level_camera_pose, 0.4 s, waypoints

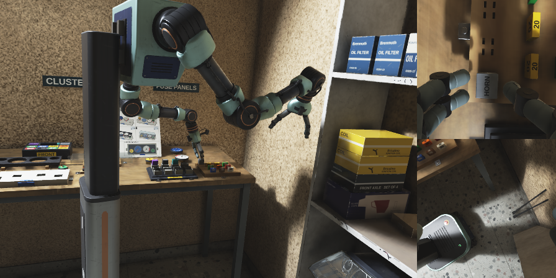R 348 242 1239, -12 90 42, 99 15 -4, 126, tips 0 -75 146, 12 74 147, -12 74 147. L -5 497 1618, 32 94 10, 31 0 -95, 33, tips 0 26 145, 12 -25 146, -12 -25 147. Base. Camera 561, 2 24 97, 100 -7 0
R587561560488590542599515496126t500500500i500500500m500500500 L499624654532594510531500405033t500500500i500500500m500500500 B500500500

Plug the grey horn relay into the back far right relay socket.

L499629654532594510531500405034i500501500
